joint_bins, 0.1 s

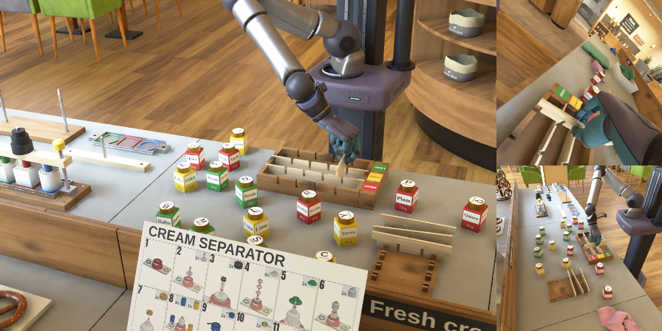R joints 50 63 67 123 -32 29 -69, 368 149 96, 1 7 -100, -13 99 7, 1, tips 15 37 124, 24 52 125, 6 53 125, -10 43 56, -22 42 50. Torso joints 671. Base. Camera 1737 701 881, -74 -47 -48, -51 86 -5

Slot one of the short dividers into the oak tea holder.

128 128 128 128 128 128 128 0 128 128 128 128 128 128 128 128 128 128 128 128 128 128 128 128 128 128 128
